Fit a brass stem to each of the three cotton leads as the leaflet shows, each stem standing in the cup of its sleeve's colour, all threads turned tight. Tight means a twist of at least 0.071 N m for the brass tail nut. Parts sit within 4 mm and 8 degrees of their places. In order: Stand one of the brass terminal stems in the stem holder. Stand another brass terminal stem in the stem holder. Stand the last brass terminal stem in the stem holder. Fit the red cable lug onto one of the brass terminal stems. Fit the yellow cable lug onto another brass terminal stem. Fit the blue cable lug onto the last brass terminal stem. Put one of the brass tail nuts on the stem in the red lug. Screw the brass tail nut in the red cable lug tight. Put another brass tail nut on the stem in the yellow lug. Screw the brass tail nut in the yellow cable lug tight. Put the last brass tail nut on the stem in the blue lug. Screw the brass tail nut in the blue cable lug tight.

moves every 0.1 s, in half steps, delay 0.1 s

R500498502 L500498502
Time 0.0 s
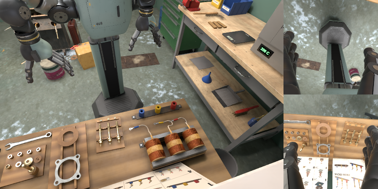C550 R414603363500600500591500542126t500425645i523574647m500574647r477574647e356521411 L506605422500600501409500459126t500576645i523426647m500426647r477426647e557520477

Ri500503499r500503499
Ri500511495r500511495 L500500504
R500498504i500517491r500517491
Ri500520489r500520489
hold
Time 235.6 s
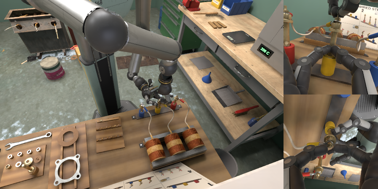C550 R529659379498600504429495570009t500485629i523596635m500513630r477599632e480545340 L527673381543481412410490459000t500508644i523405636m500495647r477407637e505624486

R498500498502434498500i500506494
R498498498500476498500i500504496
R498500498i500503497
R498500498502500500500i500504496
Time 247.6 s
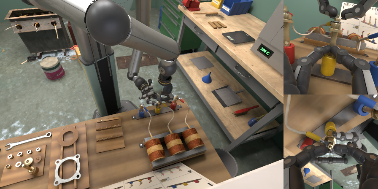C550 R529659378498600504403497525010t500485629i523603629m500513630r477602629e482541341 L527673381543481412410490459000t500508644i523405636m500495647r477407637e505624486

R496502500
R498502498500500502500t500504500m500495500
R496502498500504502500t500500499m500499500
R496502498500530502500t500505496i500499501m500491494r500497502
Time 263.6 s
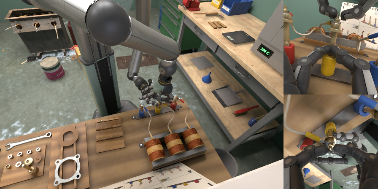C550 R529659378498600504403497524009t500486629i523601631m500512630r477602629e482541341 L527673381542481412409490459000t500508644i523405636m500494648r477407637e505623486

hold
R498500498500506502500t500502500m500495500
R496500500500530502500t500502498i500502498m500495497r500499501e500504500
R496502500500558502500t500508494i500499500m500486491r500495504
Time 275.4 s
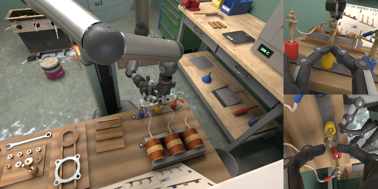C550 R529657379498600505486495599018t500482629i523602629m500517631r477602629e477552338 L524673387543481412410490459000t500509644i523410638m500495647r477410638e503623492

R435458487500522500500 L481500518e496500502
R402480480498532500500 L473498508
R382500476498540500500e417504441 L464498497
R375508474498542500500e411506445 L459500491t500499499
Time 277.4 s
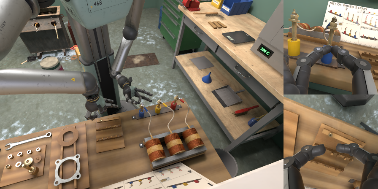C550 R449672360500600500574500567018t500482629i523602629m500517631r477602629e403561314 L498673384543481412410490459000t500509643i523410638m500495647r477410638e486622484

R500498504
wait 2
R502500504
L502500504
hold
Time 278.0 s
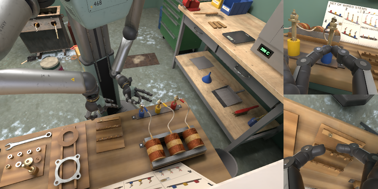C550 R449672361500600500574500567018t500482629i523602629m500517631r477602629e403561314 L498673384543481412410490459000t500509643i523410638m500495647r477410638e486622484

hold
hold
R500516500e510504501
R500536500
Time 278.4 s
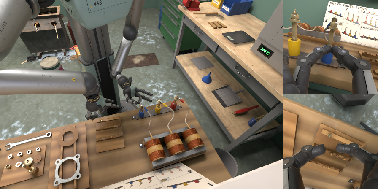C550 R449672361500600500574500567018t500482629i523602629m500517631r477602629e403562315 L498673384543481412410490459000t500509643i523410638m500495647r477410638e486622484

R500542500 L500498502
R500538500
R500528500
R500522502
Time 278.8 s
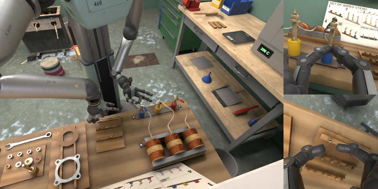C550 R449680360500600500574500567018t500482629i523602629m500517631r477602629e405565315 L498673384543481412410490459000t500509643i523410638m500495647r477409638e486622484

R500512502
hold
hold
R498504502498498500500
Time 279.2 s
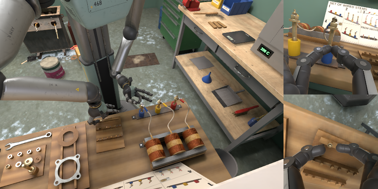C550 R449684360500600500574500567018t500482629i523602629m500517631r477602629e405567316 L498673384543481412410490459000t500509643i523410638m500495647r477410638e486622484

R498510504
hold
R500500502
hold
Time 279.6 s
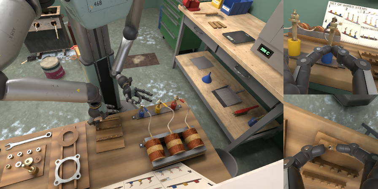C550 R449685360500600500574500567018t500482629i523602629m500517631r477602629e405568316 L498673384543481412410490459000t500509643i523410638m500495647r477410638e486622484

hold
R500500502
R502502502500502500500
hold
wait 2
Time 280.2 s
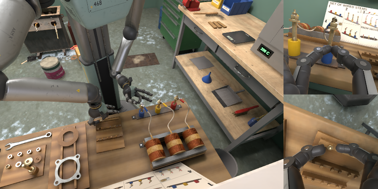C550 R449686360500600500574500567017t500482629i523602629m500516630r477602629e405568316 L498673384543481412410490459000t500509643i523410638m500495647r477409638e486622484

Rt500503500m500497500
Rt500505500m500495500
hold
Rt500504500m500495500
Rt500503500m500495500
Rt500503500
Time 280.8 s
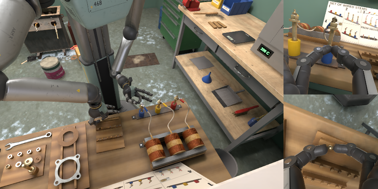C550 R449686360500600500574500567008t500486629i523602629m500512630r477602629e405568316 L498673384543481412410490459000t500509643i523410638m500495647r477409638e486622484

Rt500499500m500499500
Rt500501498i500499501m500497498r500498502
Ri500495504m500496497r500496504
Rt500503498i500494505m500495497r500495504
Ri500494505r500494505
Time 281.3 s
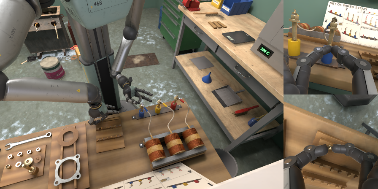C550 R449686360500600500574500567005t500486628i523600631m500509630r477601631e406568316 L498673384543481412410490459000t500509643i523410638m500495647r477409638e486622484

Ri500494504m500496499r500494505
Ri500494504r500494505
Ri500494504
Rm500496498r500499500
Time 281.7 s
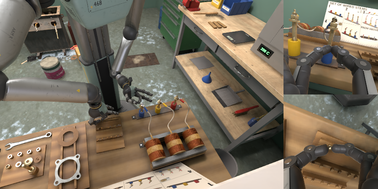C550 R449686360500600500574500567005t500487628i523593636m500509630r477594636e406568316 L498673384543481412410490459000t500509643i523410638m500495647r477410638e486622484

R500488502r500502498 L500500500
R500468502i500501500r500504497 L502500498
R502454502500492500500t500503499m500495498r500499500 L504498496
R504450504500478500500i500501500m500494497 L504498496
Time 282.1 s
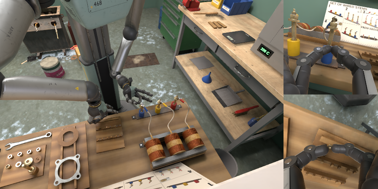C550 R449681360500600500574500567005t500487628i523591638m500509630r477595635e405567316 L498673383543481412410490459000t500509643i523410638m500495647r477409638e486622484

R506448505500464500500t500504499i500498501r500498501e509468489 L504498496
R508442503500454500500t500505498i500499501m500493496r500497502e511462487 L505498494
R510438503500448500500t500506497i500499501m500492496r500496503e515460489 L505498494
R510438505500446502500i500498501m500491495r500495504e517464489 L505500494
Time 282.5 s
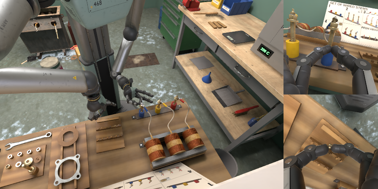C550 R450669360501600500551499586004t500487629i523591638m500509630r477591638e405560314 L499673381543481412410490459000t500509643i523410638m500495647r477410638e486622483

R512440505500446502500t500507496i500499500m500490494r500495503e521466492 L505500492
R519444507498444500500e525466490 L505498492
R525450506498444500500t500508496i500497502m500488493r500498501 L505498492
R529456508500446502500t500508495i500494503m500487492r500497502 L505500492
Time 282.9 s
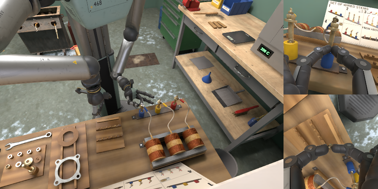C550 R454657361501600500511500599004t500487629i523590639m500509630r477586641e409552312 L500673379543481412410490459000t500509643i523410638m500495647r477409638e487623481

R537462509500446502500t500509495i500493504m500486492r500496502 L505500490
R543470511500444500500 L505498492
R547478510500446500500i500494503m500486491 L505498492
R553484512498446500500r500497501e567486505 L505498494
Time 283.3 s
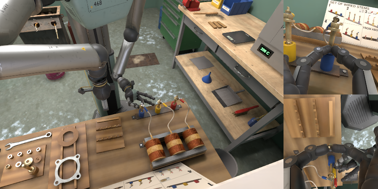C550 R462649363501600500469500595004t500487629i523583643m500509631r477582643e419547311 L501673377543481412410490459000t500509643i523410638m500495647r477409638e487623479

R557488513498446502500r500496502e575486508 L503498494
R563492515500446502500e569488508 L503500494
R565494515500444500500e563490513 L503500494e503500486
R563494513500444500500e561490515 L503498494m500507498
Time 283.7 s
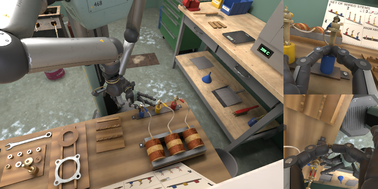C550 R475647365500600500433500575004t500487629i523579645m500509631r477578645e434544312 L502673375543481412410490459000t500509643i523410638m500495647r477409638e488623478

R561496513500446500500 L503498492m500507498
R559498513500448500500 L503498492
R557500513500456498500 L501498492t500496499i500498499m500510496r500499499
R557506511500470498500 L501498490m500510496r500498499
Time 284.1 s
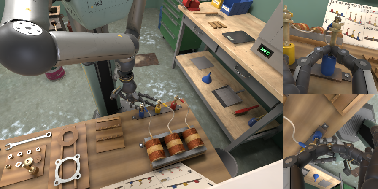C550 R488647368500600500409500542004t500487629i523579645m500509631r477578645e447542316 L503673374543481412410490458000t500509643i523410638m500495647r477409638e488623477

R555512510500482500500 L503498488i500498499m500511496
R553516510 L503498486
R547516508 L503498486t500496500
R533514505 L505498484
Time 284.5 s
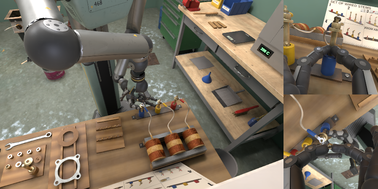C550 R500650371500600500405500531004t500487629i523579645m500509631r477578645e457544321 L503673374543481412410490459000t500508643i523407637m500495647r477407637e488623476

R520510502
hold
hold
hold
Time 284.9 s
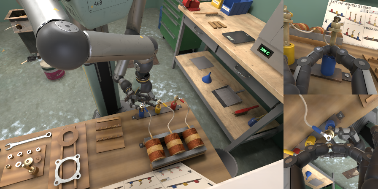C550 R504651371500600500405500531004t500487629i523579645m500509631r477578645e460546323 L503673374542481412409490459000t500507644i523407637m500495647r477407637e488623476

R500500498
hold
R500502494
R499502492
hold
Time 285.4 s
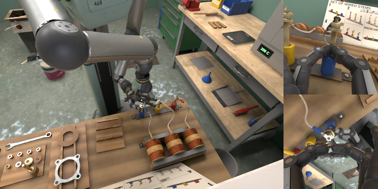C550 R504652371500600500405500532004t500487629i523579645m500509631r477578645e460546323 L503673374542481412409490459000t500507644i523407637m500495647r477407637e488623476

hold
R500500498500496500500
R500500498502476500500
R500502498502456500500e504486502
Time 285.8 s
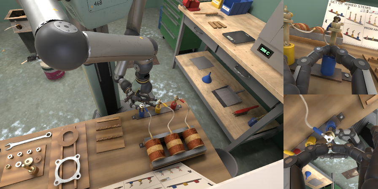C550 R504652371500600500404500528004t500487629i523579645m500509631r477578645e460546323 L503673374542481412409490459000t500507644i523407637m500495647r477407637e488623476

R502502498502440500500
R502502498502428500500
R502502498504422500500 L507498481
R500504496504422500500
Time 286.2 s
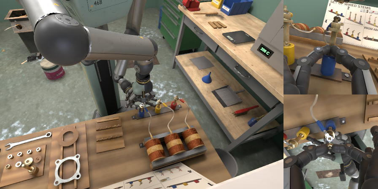C550 R505652371500600502402501480004t500487629i523579645m500509631r477578645e461543323 L503674374542481412409490459000t500507644i523407637m500495647r477407637e488623476

R502504496504426500500
R502502496502430500500e513480507
R502502498502438500500
R502502498502446500500
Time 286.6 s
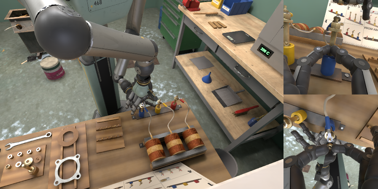C550 R505653371499600504427502432004t500487629i523579645m500509631r477578645e463539324 L503674374542481412409490459000t500507644i523407637m500495647r477407637e488623476

R502502496502454500500
R500502496502464500500
R500500498502478500500
R500500498
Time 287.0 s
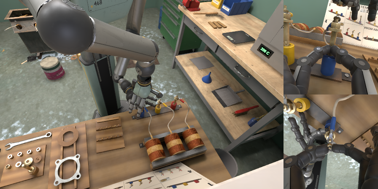C550 R505653370498600504451503413004t500487629i523579645m500509631r477578645e464537325 L503674374542481412409490459000t500507644i523407637m500495647r477407637e488623476

hold
hold
R498502498
R498508498
R498512498
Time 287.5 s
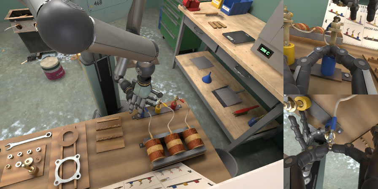C550 R505654371498600505453503412004t500487629i523579645m500509631r477578645e464537325 L503674374542481412409490459000t500507644i523407637m500495647r477407637e488623476

R498512500
R498510500
R500512498
R500512498
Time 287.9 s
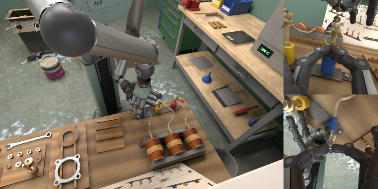C550 R505656371498600505453503412004t500487629i523579645m500509631r477578645e465539325 L503674374542481412409490459000t500507644i523407637m500495647r477407637e488623476

R500508498
R500506498
R498508498
R498508498
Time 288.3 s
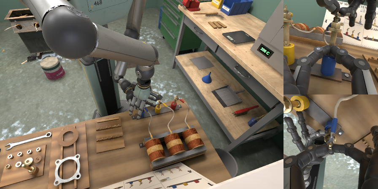C550 R505658371498600505453503412004t500487629i523579645m500509631r477578645e465540326 L503674374542481412409490459000t500507644i523407637m500495647r477407637e488623476

R498506498
R498506498
R498506498
R498508498
R500500498 L500500498
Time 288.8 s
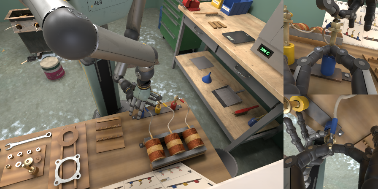C550 R505659371498600505453503412004t500487629i523579645m500509631r477578645e465541326 L503674374542481412409490459000t500507644i523407637m500495647r477407637e488623476

hold
hold
R498500498 Lt500496499m500513495
hold
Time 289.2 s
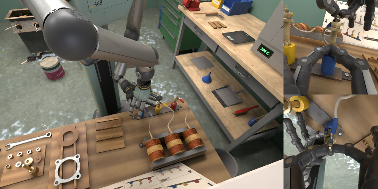C550 R505659371498600505453504412004t500487629i523579645m500509631r477578645e465541326 L503674375543481412409490459000t500507644i523407637m500495648r477407637e488623476

Lt500497499m500512495
R498500498498502500500
R498504498498524502500
R496506500496552502500
R496506500496582502500
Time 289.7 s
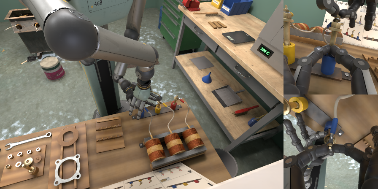C550 R505659371498600504447503415004t500487629i523579645m500509631r477578645e465541326 L503674375542481412409490459000t500507644i523407637m500494648r477407637e488623476

R496506500496604504500
R496506502498616504500
R496506502498618502500
R496506502496618502500e488534499
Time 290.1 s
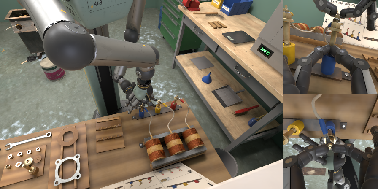C550 R505659371498600504404499472004t500487629i523579645m500509631r477578645e462548324 L503674375543481412409490459000t500507644i523407637m500494648r477407637e488623476

R496506502496616504500
R498506502498618504500
R498506504498618504500e490530501
R498506504496618504500
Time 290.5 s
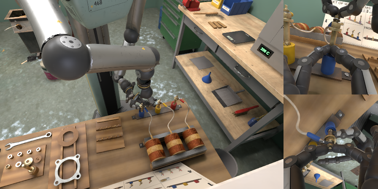C550 R505659371498600504417496556004t500487629i523579645m500509630r477578645e459554324 L503674375543481412409490459000t500507644i523407637m500494648r477407637e488623476

R498506502496620504500e498514502
R498506502498620502500e498510502
R498506502496616502500e500508502
R498506502498618504500e502502502
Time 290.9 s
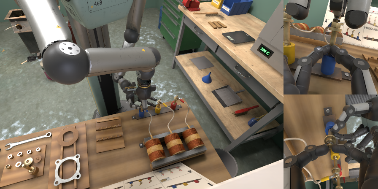C550 R505659371498600503491496599004t500487629i523579645m500509630r477578645e458557324 L503674375543481412410490459000t500507644i523407637m500494648r477407637e488623476

R498506502498614504500
R498506502498580502500
hold
R498506502500506500500
